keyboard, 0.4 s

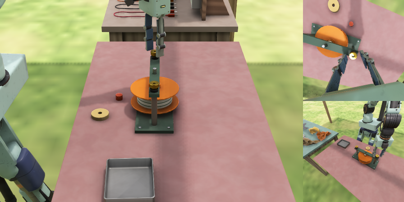R 6 637 1443, 0 100 1, -54 -1 84, 49. Base. Camera 805, 0 50 86, 100 1 0

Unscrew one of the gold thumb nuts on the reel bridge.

> f9
